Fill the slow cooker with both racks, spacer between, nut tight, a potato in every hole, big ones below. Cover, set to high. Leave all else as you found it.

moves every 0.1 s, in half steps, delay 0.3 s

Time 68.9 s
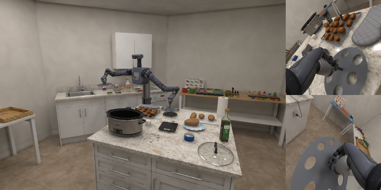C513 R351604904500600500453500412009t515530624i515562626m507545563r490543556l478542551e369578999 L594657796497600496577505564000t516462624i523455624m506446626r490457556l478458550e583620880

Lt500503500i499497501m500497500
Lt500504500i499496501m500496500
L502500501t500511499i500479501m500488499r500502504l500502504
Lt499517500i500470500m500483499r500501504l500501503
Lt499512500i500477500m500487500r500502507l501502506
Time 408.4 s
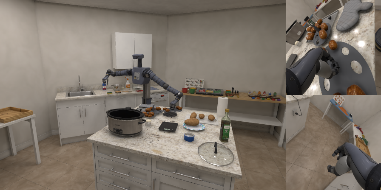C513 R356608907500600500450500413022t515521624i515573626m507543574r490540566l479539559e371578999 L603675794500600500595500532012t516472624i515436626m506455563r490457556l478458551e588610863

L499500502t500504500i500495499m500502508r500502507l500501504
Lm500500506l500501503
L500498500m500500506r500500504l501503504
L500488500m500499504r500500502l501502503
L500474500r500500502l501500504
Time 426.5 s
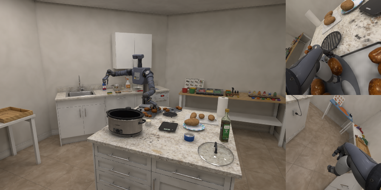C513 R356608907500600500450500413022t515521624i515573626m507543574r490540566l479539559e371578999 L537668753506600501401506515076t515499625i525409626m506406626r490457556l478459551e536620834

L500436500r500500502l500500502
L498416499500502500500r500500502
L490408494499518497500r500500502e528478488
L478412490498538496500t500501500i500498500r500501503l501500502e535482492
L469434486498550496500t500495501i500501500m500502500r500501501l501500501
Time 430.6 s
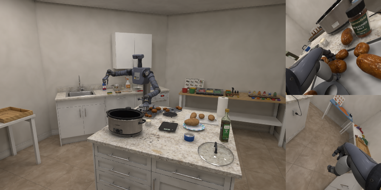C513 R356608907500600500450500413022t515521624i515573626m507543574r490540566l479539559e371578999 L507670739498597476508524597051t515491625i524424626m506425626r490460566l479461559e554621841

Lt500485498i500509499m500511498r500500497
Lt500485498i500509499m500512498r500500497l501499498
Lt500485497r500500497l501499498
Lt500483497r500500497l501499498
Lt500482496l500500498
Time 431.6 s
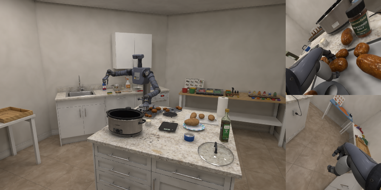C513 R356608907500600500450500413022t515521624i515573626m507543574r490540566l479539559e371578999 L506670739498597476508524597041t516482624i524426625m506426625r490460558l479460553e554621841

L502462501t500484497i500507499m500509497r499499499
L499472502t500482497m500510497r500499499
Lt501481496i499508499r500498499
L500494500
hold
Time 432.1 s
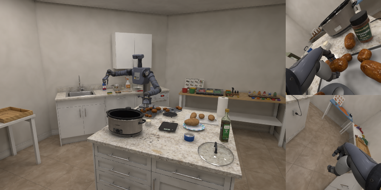C513 R356608907500600500450500413022t515521624i515573626m507543574r490540566l479539559e371578999 L507660739498597476508524597041t516483624i524427625m507427625r490458556l478458551e557619840

hold
L501480503500498500500
L504458505503496499500
L507430508505490499500
L513416514507484500500
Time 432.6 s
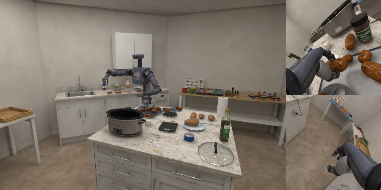C513 R356608907500600500450500413022t515521624i515573626m507543574r490540566l479539559e371578999 L507659739498597476508524597041t516482624i523426625m507427625r490457556l478458551e557618840

L528426532514470499500
L543452550522456499500e509484492
L550494557524452498500
L549534551524454498500
L533570535519466499500
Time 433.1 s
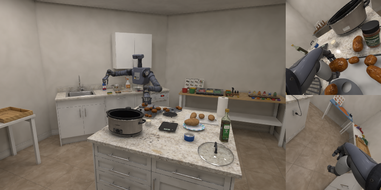C513 R356608907500600500450500413022t515521624i515573626m507543574r490540566l479539559e371578999 L511641745502599484490516598041t516482624i523426626m507427625r490457556l478458551e560614837

L517590519512480500500
L507586508
L502568504
L501550503500498500500
L501536503t500486498i500506499m499508498
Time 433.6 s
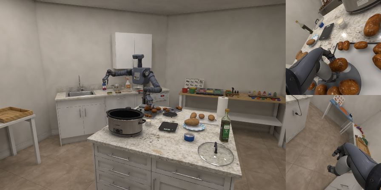C513 R356608907500600500450500413022t515521624i515573626m507543574r490540566l479539559e371578999 L520656755505600501461501592041t516482624i523426626m507427625r490457556l478458551e559617840

L500518500t500495500i500502500m500503500
Lt500501500i500499500m500499500
Lt500502500i500498500m501498500
Lt500503500i500496500m500497500
Lt500504500i500496500m500496500
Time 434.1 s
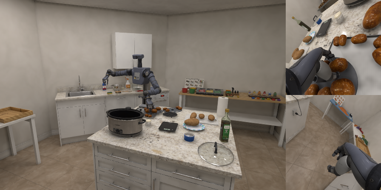C513 R356608907500600500450500413022t515521624i515573626m507543574r490540566l479539559e371578999 L521666755505600502460501592042t516483625i524426626m506426626r490457556l478458551e557621842

Lt500502500i500496500m500495500r500502504l500501501
Lr500501503l501502505
L500498500r500502507l500501504
L502480501t499499500r500500504l500501503
L500458500r500500504l500500502
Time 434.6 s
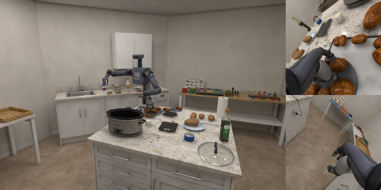C513 R356608907500600500450500413022t515521624i515573626m507543574r490540566l479539559e371578999 L521666755505600501460501592051t516487625i524421626m507421626r490458558l478459552e557621842

L499430502500502500500r500500502e513476485
L495412501502508501500r500500502l500500502e515468478
L482408499504526500500r500500502e517462478
L467418497508546502500t500501500i500499500r500500502l500500502
L456446496511558502500r500501501
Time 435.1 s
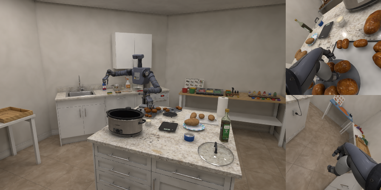C513 R356608907500600500450500413022t515521624i515573626m507543574r490540566l479539559e371578999 L520654755505600501461501592051t515486625i524420626m507420626r490459564l478460557e559619841

L451474497511562502500t500502500i500498500m499499500r500501501
L446492497510562499500l501500501
L445498498510562499500t500502500i500498500m500498500
L444500497510560499500
L444500497510560499500t500502500i500498500m500498500
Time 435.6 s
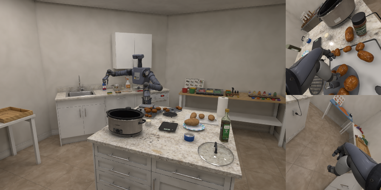C513 R356608907500600500450500413022t515521624i515573626m507543574r490540566l479539559e371578999 L510639755506600507507493599053t515487625i524419626m506419626r490460566l478460559e561610835

L445500498510562499500i500499500l500501500
L445504498509562501500i500499500m500498500
L445516498508560498500i500499500
L448532498508560498500t500501500
L454554499508554498500
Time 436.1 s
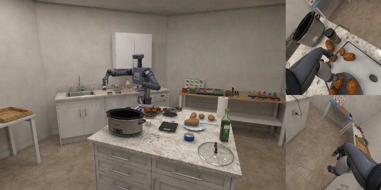C513 R356608907500600500450500413022t515521624i515573626m507543574r490540566l479539559e371578999 L495639755514598511560483578058t515490625i524417626m506417626r490460566l479461559e553606829

L465572501506544497500
L478566499502530497500
L489546498498516499500
L497522501500506500500
L501506503500502500500
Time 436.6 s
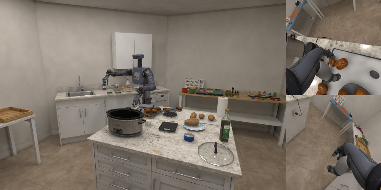C513 R355608907500600500450500413022t515521624i515573626m507543574r490540566l479539559e371578999 L483653754522597510589476539059t515490625i524416626m506416626r490460566l479461559e536606824

hold
L500500500
L501504498
L499518497
L498536499
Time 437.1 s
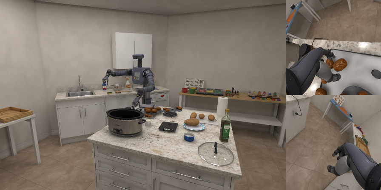C513 R356608907500600500450500413022t515521624i515573626m507543574r490540566l479539559e371578999 L483657754523597509591476535059t515490625i524416626m506416626r490460566l479461559e533606824

L498550499500498500500
L501554498
L500548500
L500536500
L500520500
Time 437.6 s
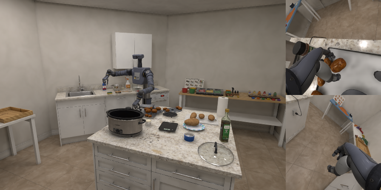C513 R356608907500600500450500413022t515521624i515573626m507543574r490540566l479539559e371578999 L482666754523597509590476536060t515490625i524416626m506416626r490460566l479461559e531608825

hold
hold
Lt500496500i500504500m500504500
Lt500489500i500511500m500512500
Lt500488500i500512500m500512500
Lt500489500i500512500m500513500
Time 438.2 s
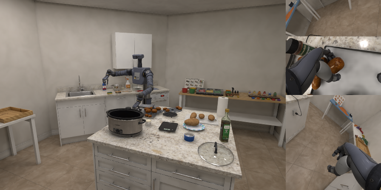C513 R356608907500600500450500413022t515521624i515573626m507543574r490540566l479539559e371578999 L482672754523597509590476536059t515490625i524416626m506416626r490460566l479461559e528609825

Lt501499499i500502499m500501499
Lt501491498i499504499m500503498r500500498l500499499
Lt502482496i499505498m499505497r500500497l501500497
Lt502481497i499508499m499507498
L500496500t501481497i499510498m500509498r500500497l501499497
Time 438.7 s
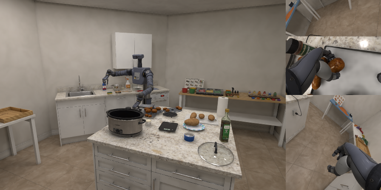C513 R356608907500600500450500413022t515521624i515573626m507543574r490540566l479539559e371578999 L482672754523597509590476536045t515486625i524425626m507426626r490460566l479461559e528609825

L499486502t501482497m500509498r500500497l501499497
L500474500i499511498
L500462500r500500497l500500498
L500454500
L502458501r500499497l500500498
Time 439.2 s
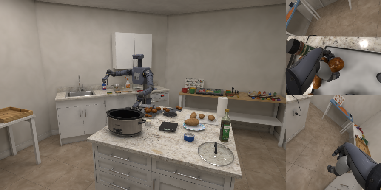C513 R356608907500600500450500413022t515521624i515573626m507543574r490540566l479539559e371578999 L482670754523597509590476536043t515483624i524424625m507425625r490460561l479460555e528609825

L502470501
L499486502
Lr499499498l500499499
L500498500
hold
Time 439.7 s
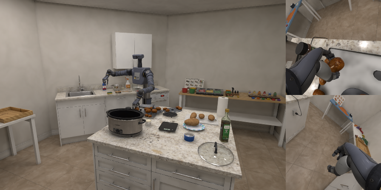C513 R356608907500600500450500413022t515521624i515573626m507543574r490540566l479539559e371578999 L482661754523597509590476536043t515483624i524424625m506425625r490459558l479460552e532608824

hold
Lr500498499l500499499
L503488499500498500500
L507470500500492500500
L518446501499482502500
L532426505500472500500
L554422506500464500500
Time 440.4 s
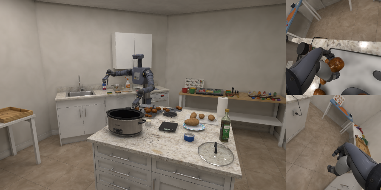C513 R356608907500600500450500413022t515521624i515573626m507543574r490540566l479539559e371578999 L483659754523597509590476537043t515483624i524424625m506425625r490457556l478458551e532607824

L577432507502456501500
L592454509502452501500
L601476510502452501500
L605492510502452501500
L608498509501452498500
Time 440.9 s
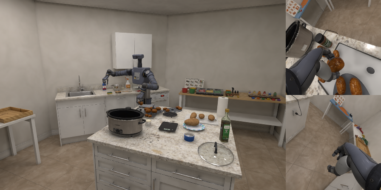C513 R356608907500600500450500413022t515521624i515573626m507543574r490540566l479539559e371578999 L496641755518597515573477564043t515483624i524424625m506425625r490457556l478458551e546605826

L607500511501452498500
L607498511500452500500
L607500511500452500500
L607500511503454499500
L602514511503454499500
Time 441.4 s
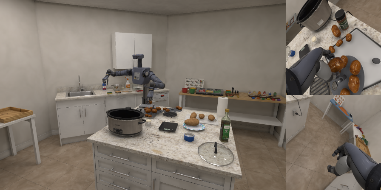C513 R356608907500600500450500413022t515521624i515573626m507543574r490540566l479539559e371578999 L525640758509597522537477590043t515483624i524424625m506425625r490457556l478458551e569601835

L592540509501454498500
L569568508501460498500
L543588506501470498500
L521592503501482498500
L508580502501490498500
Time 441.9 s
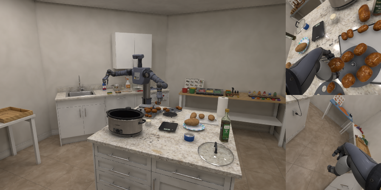C513 R356608907500600500450500413022t515521624i515573626m507543574r490540566l479539559e371578999 L551645760498597523496476597043t515483624i524424625m506425625r490457556l478458551e580604846

L502560501
L499544502500498500500
L500528500t501491499i499505499m500505499
Lt499500500i500501500m500501500
Lt500501500i500498500m500498500
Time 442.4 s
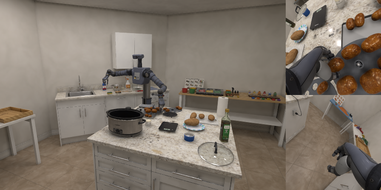C513 R356608907500600500450500413022t515521624i515573626m507543574r490540566l479539559e371578999 L556666761495597524483475595043t515483624i524424625m506425625r490457556l478458551e578612850

Lt500502500i500497500m500497500
Lt500503500i500496500m500496500
Lt500504500i500496500m500495500r500501502l500501501
Lt501502500r500504504l501503503
Lr500501505l500501504
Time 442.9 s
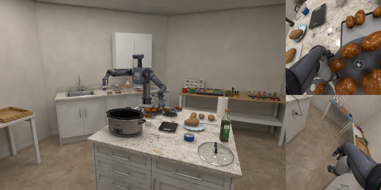C513 R356608907500600500450500413022t515521624i515573626m507543574r490540566l479539559e371578999 L556668761495597524483476595048t514486624i524422625m506423625r490457556l478458551e577613850

L499492502r500501503l500501503
L499474502r500499505l501500506
L502450501498502499500i500499500m500499500
L503428502497508501500
L509420508495520501500t500504500i500495500m500495500r500500502
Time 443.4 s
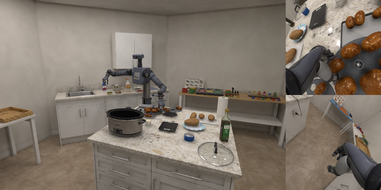C513 R356608907500600500450500413022t515521624i515573626m507543574r490540566l479539559e371578999 L556667761495597524483476595055t515488624i524419625m506419625r490459560l478460555e577613850

L517428514492538502500m500496500
L521442519488552505500t500508500i500493500m500493500
L524450518485556505500i500495500r500501501
L524456518486554504500t500507500i500494500m500494500
L524456518486554504500t500505500i500495500m500495500
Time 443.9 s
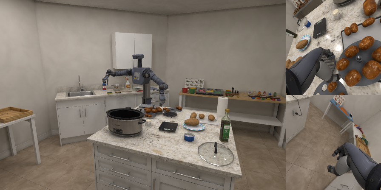C513 R356608907500600500450500413022t515521624i515573626m507543574r490540566l479539559e371578999 L558648763499598519504481598062t515491624i524414625m507414625r490459565l479460559e583608853

L524458518486556504500t500507500i500493500m500493500
L522458517488554505500t500506500i500494500m500494500
L519464515489546503500t500506500i500495500m500494500
L515474511492534502500t500503500i500497500
L510484506495520501500
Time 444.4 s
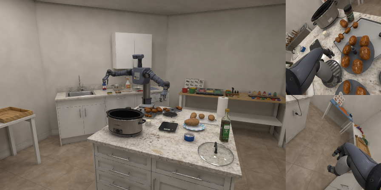C513 R356608907500600500450500413022t515521624i515573626m507543574r490540566l479539559e371578999 L565636768501600505553495584081t515501624i524405625m507405626r490460566l479460559e588608860

hold
L500500500500502500500
hold
hold
Li499500500m500501500
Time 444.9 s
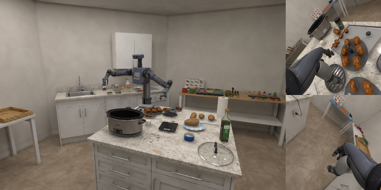C513 R356608907500600500450500413022t515521624i515573626m507543574r490540566l479539559e371578999 L568631769499600499571501571090t515506624i524401625m507401626r490460566l479460559e589607860

Lt500502500i497498500m499514498
Lt500504499i494496499m498542483
Lt500505499i493495499m499552460
Lt500505499i494496499m501538454
Lm501516466
hold
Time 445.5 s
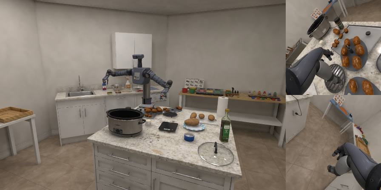C513 R356608907500600500450500413022t515521624i515573626m507543574r490540566l479539559e371578999 L568631769500600499571501571080t515508624i520398625m505429617r490460566l479460559e589606859

Lm500501495
hold
hold
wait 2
L515504511500504500500t500497501i500501500
L531508522500510500500t500491502i500504501
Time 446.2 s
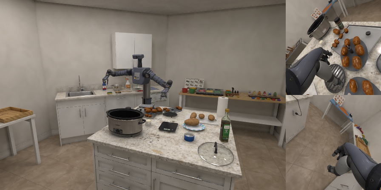C513 R356608907500600500450500413022t515521624i515573626m507543574r490540566l479539559e371578999 L568631769500600499571501571071t515512623i515396624m506456574r490460566l479460559e589606859

L549516535502516501500t500491502i500505501
L562520545503522499500t500489501i500506500
L570524550501524498500t500489500i500506499
L574524552500526500500t500491499
L573528554500526500500t500491500
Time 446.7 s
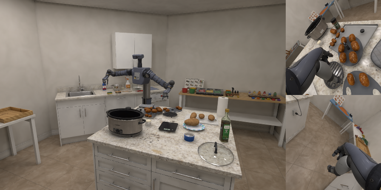C513 R356608907500600500450500413022t515521624i515573626m507543574r490540566l479539559e371578999 L575634775499600500577501564059t515504625i515405627m506456574r490460566l479460559e589607862

L569536552501524498500t500490500i500506499
L562552545503522499500t500489500i500510500
L552564537503520499500t500490500i500511500
L538574527501514498500t500498500i500510500
L523574516501510498500t500499500i500505500
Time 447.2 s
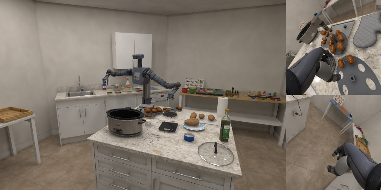C513 R356608907500600500450500413022t515521624i515573626m507543574r490540566l479539559e371578999 L595642789500600500590500544039t515489625i515413626m506456574r490460566l479460559e592607869

L511558509t500498500i500504500
L505538503498502499500
L502520504t500497499i500506499
Lt500499500i499501500
L500500500
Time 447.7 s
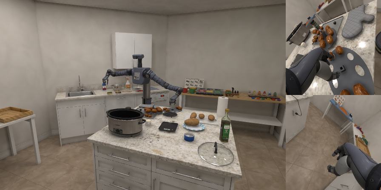C513 R356608907500600500450500413022t515521624i515573626m507543574r490540566l479539559e371578999 L603660794500600501594500535027t515483625i516424626m506456574r490460566l479460559e591609868

hold
L499502497t500499500
L499516497
L499534497500502500500i500501500
L498546499
L500550500
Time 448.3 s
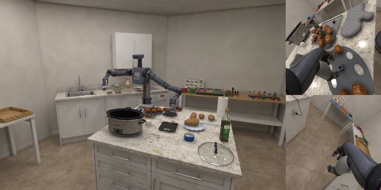C513 R356608907500600500450500413022t515521624i515573626m507543574r490540566l479539559e371578999 L603662795500600500594500535025t515481625i515426626m506456574r490460566l479460559e591609868

L501544498
L500534500
L500518500
hold
hold
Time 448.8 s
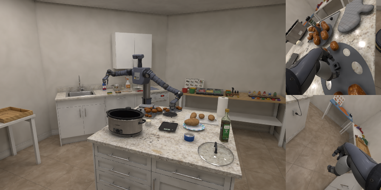C513 R356608907500600500450500413022t515521624i515573626m507543574r490540566l479539559e371578999 L603673794500600500594500534024t515480624i515426626m506456574r490460566l479460559e588611864

Lt500496500i500506500
Lt500495500i500507500
Lt500495500
Lt500495500i500507500
Lt500496500i500507500
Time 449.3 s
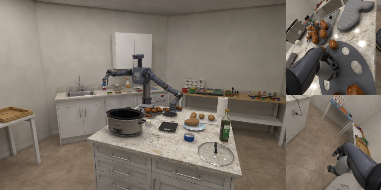C513 R356608907500600500450500413022t515521624i515573626m507543574r490540566l479539559e371578999 L603675794500600500594500534021t515479625i515429626m506456574r490460566l479460559e587612863

Lt500496500i501507500
Lt500495500i500502499
Lt500498500
Lt501488497i502516495m500500499r500500499l500500499
Lt502476491i505528489m500500497r500500497l500500497
Lt503467486i507537483
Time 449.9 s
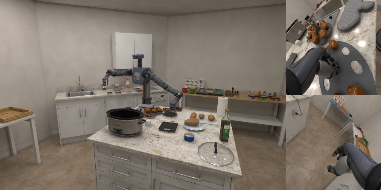C513 R356608907500600500450500413022t515521624i515573626m507543574r490540566l479539559e371578999 L603675794500600500594500534011t515472625i515436626m506456574r490460566l479460559e587612864

Li507535483m500500497r500500497
L500496500m500500497r500500497l501499498
L502486501m500500497l501499498
L500470500m500500497r500500497l501499498
L498452499m500500497r500500497l500500498e517486514
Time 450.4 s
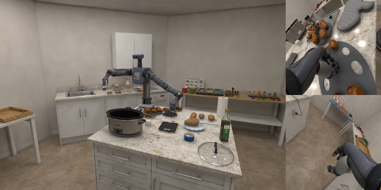C513 R356608907500600500450500413022t515521624i515573626m507543574r490540566l479539559e371578999 L603675794500600500594500534008t515471624i515439626m506456571r490460562l479460556e587612864

L498438499
L499428502t504467485m500500497r500499497l500500498
L499428502
L500430500m500500497l500499498
L498432499
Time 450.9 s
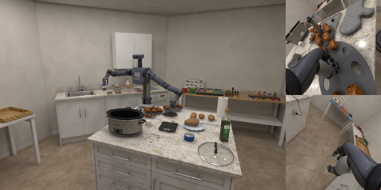C513 R356608907500600501450500413022t515521624i515573626m507543574r490540566l479539559e371578999 L603665794500600500594500534009t515471625i515439626m506456567r490460559l479460553e590609867

L498432499m500499498r499499499
L494432499
L480440495
L463450488500502500500r500498499
L449468480500504500500
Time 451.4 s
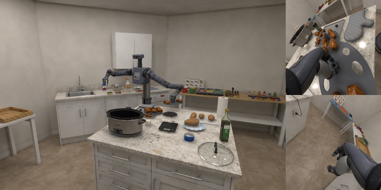C513 R356608907500600501450500413022t515521624i515573626m507543574r490540566l479539559e371578999 L603647794500600500594500534009t516471624i515439626m506455563r490459556l478459551e594605869

L439484474500506500500
L434494474
L436496475500504500500
L437498477500506500500
L435496476e492498482
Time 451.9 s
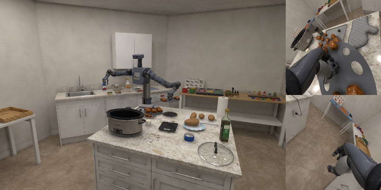C513 R356608907500600501450500413022t515521624i515573626m507543574r490540566l479539559e371578999 L590639789501600500595499531009t516471624i515439626m506455563r490457556l478459551e593604867

L435496476499504502500
L436496475499504502500
L436496475499504502500
L436494475500504500500
L435494476500506500500
